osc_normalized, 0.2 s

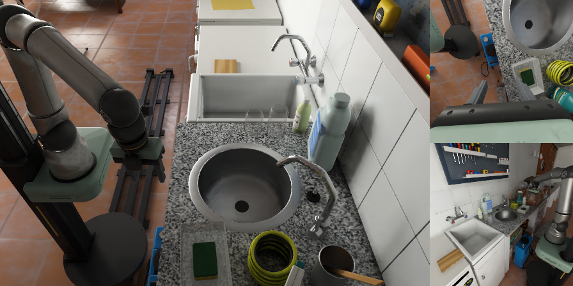R 389 -252 249, 10 2 -100, 98 -16 9, 62. Base. Camera 556 -748 863, 0 71 -71, 100 0 0

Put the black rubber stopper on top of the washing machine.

[0.124, 0.076, -0.066, -0.100, -0.063, 0.511, -0.13, 0.000, 0.000, 0.000]
